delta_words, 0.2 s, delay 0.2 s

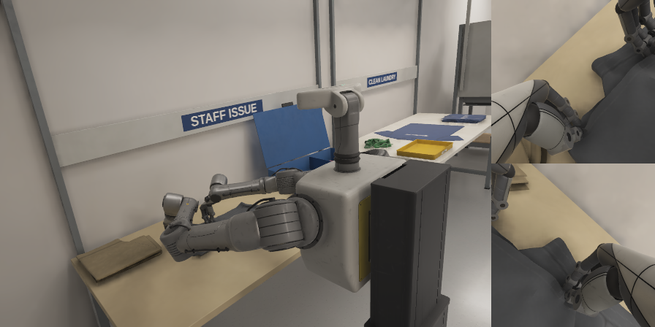R -250 721 1419, 10 99 -9, -75 13 65, 0, tips 19 51 131, 27 60 135, 6 58 134, -11 54 131. L -387 721 1281, 7 99 -12, 54 -14 -83, 0, tips 18 -49 131, 24 -63 136, 6 -61 135, -12 -56 132. Base. Camera 1549, -3 29 96, 99 11 0

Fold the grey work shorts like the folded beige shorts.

R up 1 away 1 tipaway 0 open 7t498487503i499502500m500505501r500508500 L left 1 up 1 away 1 tipaway 0t499500500i499506498m500502499r500496500 B500500500
